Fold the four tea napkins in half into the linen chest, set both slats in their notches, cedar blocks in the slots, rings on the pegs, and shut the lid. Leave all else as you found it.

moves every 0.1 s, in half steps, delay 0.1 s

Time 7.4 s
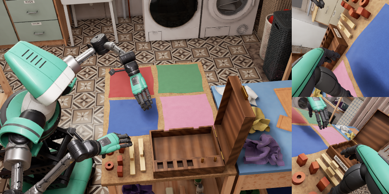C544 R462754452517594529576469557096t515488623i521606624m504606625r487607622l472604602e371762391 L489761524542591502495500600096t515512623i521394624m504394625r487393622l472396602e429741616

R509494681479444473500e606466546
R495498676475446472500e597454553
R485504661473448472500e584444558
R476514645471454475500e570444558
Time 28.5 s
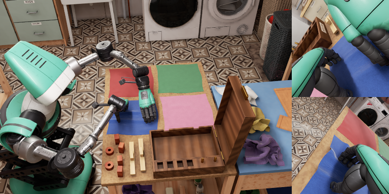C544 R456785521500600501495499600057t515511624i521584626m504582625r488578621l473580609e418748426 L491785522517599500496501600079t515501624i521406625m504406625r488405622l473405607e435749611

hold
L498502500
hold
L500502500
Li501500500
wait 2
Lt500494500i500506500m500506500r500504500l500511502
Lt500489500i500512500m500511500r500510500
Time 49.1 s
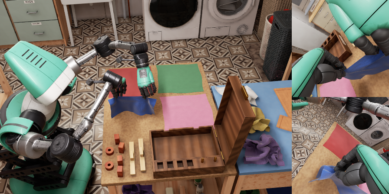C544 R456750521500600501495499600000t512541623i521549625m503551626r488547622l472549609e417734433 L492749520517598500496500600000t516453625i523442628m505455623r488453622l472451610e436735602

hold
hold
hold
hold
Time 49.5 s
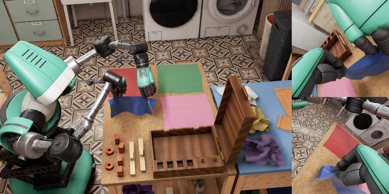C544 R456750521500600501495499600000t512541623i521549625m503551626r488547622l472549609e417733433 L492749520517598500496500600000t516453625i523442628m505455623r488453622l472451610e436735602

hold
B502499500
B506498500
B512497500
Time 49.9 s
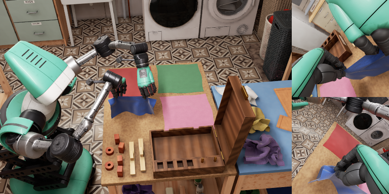C544 R456749521501600501495499600000t512541623i521549625m503551626r488547622l472549609e418733432 L492749520518598500496500600000t516453625i523442628m505455623r488453622l472451610e437735602

B518495500
B523493500
B526492500
L500498498 B529492499
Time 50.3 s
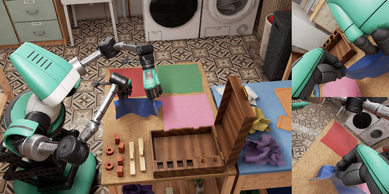C544 R465750516500600501495499600000t512541623i521549625m503551626r488547622l472549609e427734428 L501749516517598500496500600000t516453625i523442628m505455623r488453622l472451610e445735598

B532491499
B533491500
R502500500 B532491500
B530491499
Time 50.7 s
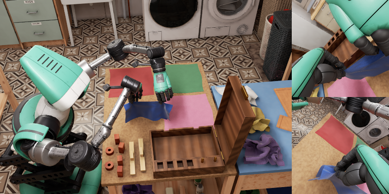C544 R476750511500600501495499600000t512541623i521549625m503551626r488547622l472549609e436733423 L512749510517598500496500600000t516453625i523442628m505455623r488453622l472451610e455735593

B528492499
B524493500
B519494500
B514496500
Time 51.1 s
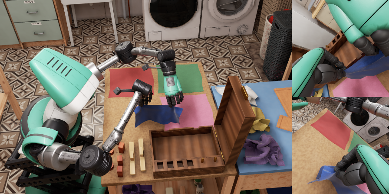C544 R488750505500600501496499600000t512541623i521549625m503551626r488547622l472549609e449733417 L524749504517599500496500600000t516453625i523442628m505455623r488453622l472451610e468735586

B509498500
hold
hold
hold
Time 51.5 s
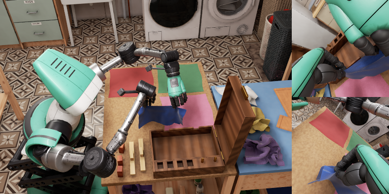C544 R490750504500600501496499600000t512541623i521549625m503551626r488547622l472549609e451733416 L526749503517598500496500600000t516453625i523442628m505455623r488453622l472451610e470735586

hold
hold
hold
hold
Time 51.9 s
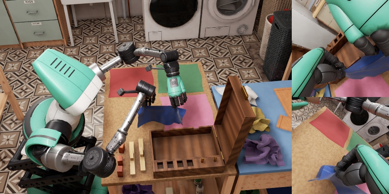C544 R490750504500600501496499600000t512541623i521549625m503551626r488547622l472549609e451733416 L525749503517598500496500600000t516453625i523442628m505455623r488453622l472451610e470735586

hold
hold
hold
hold
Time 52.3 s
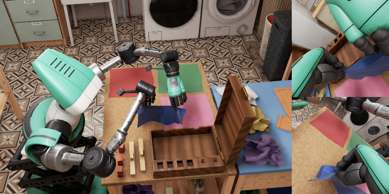C544 R490749504500600501496499600000t512541623i521549625m503551626r488547622l472549609e451733416 L525749504517598500496500600000t516453625i523442628m505455623r488453622l472451610e470735586

hold
hold
hold
hold
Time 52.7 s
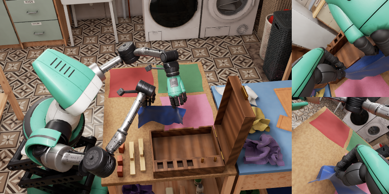C544 R490749504500600501496499600000t512541623i521549625m503551626r488547622l472549609e451733416 L525749504517598500496500600000t516453625i523442628m505455623r488453622l472451610e470735586

hold
hold
R508500499 L506500499
R516500497 L516500499500500498500
R519500494500500498500 L522502498
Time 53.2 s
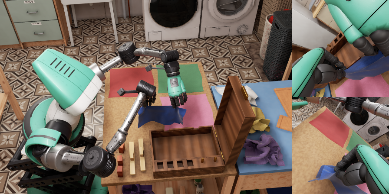C544 R491750504500600501496499600000t512541623i521549625m503551626r488547622l472549609e451734417 L527749503518598500496500600000t516453625i523442628m505455623r488453622l472451610e470735585

R521500494 L522502498501498496500
R524500496500498498500 L524500498
R528500495 L526500499501498496500
R529500493500500498500 L530500499499498496500
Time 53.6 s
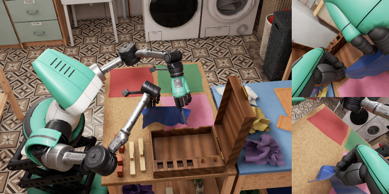C544 R496750503502600501495499600000t512541623i521549625m503551626r488547622l472549609e452734418 L531749503520598501495500600000t516453625i523442628m505455623r488453622l472451610e472735582

R531502492500500498500 L532502496499500494500
R531500492 L532502496501500494500
R533500494500498498500 L534502498501498494500
R535500494499498496500e503492518 L534500498501498494500
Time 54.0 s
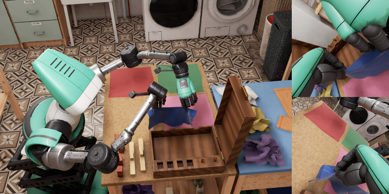C544 R504750501503600501494500600000t512541623i521549625m503551626r488547622l472549609e454735423 L539750502524597501495500600000t516452624i523442628m505455623r488453622l472451610e474735577

R535500492e503492518 L536500497
R535500492499500496500 L538502497501498494500
R535502490 L535504494501498494500
R527504483 L525506483501498494500e504494477
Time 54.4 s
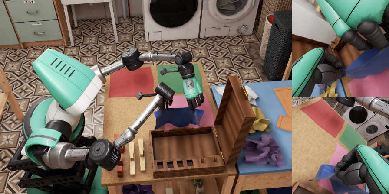C544 R512751499505600500494500600000t512541623i521549625m503551626r488547622l472549609e455734427 L547751501527596502493500600000t516452624i523442628m505455623r488453622l472451610e475735572

R515506471500500498500 L511508472
R505508462501500496500 L503508463501500494500
R501510459 L501510459
R501512459500500498500 L501512459499500496500
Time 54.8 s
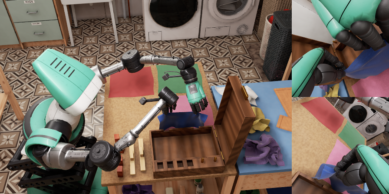C544 R514752492507600501493500600000t512541623i521549625m503551626r488547622l472549609e454736422 L549753494530595503493499600000t516452624i523442628m505455623r488453622l472451610e476735567

R501514461498500498500 L501514463497500496500
R501516463496500499500 L501518463495502497500
R500518465494500499500 L500520465494502499500
R500522467494500501500 L500522467494502499500
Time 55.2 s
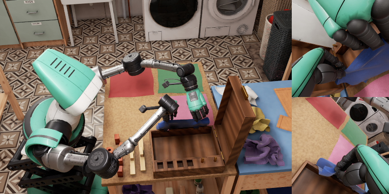C544 R514755485508600499493502600000t512541623i521549625m503551626r488547622l472549609e453738418 L550756487531595500494502600000t516452624i523442628m505455623r488453622l472451610e477736564

R500522467494502501500e492500481 L500522467494502499500
R500522467494500499500 L502520469494502499500
R500520467494500499500 L501520471496502499500
R501524471494500501500 L501524473496502499500e504508489
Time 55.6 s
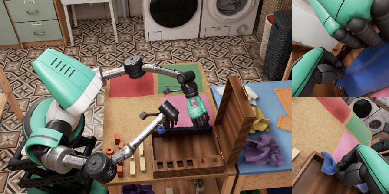C544 R515761477508600494494506600000t512541623i521549625m503551626r488547622l472549609e451740413 L550761480531595496495506600000t516452624i523442628m505455623r488453622l472451610e478740561

R500524476494500499500 L500526476496502499500
R500524480496500499500 L500524480494502499500
R500524480496502499500 L500524480
R501524482496502501500 L500524480496500501500
